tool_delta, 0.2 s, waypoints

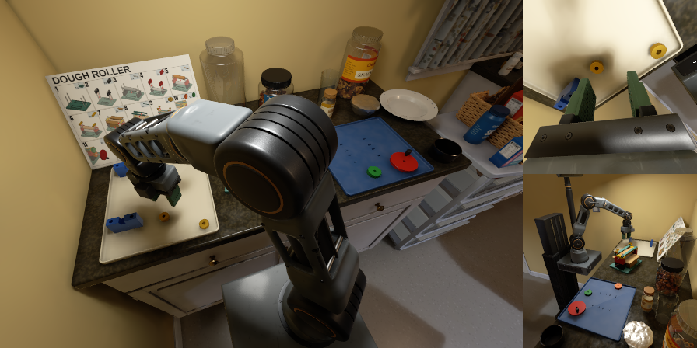R -246 488 322, 1 100 0, 96 -1 -28, 45. Base. Camera 602, 0 78 63, 100 0 0

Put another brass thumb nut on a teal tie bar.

R484480528501500486501 B500500500
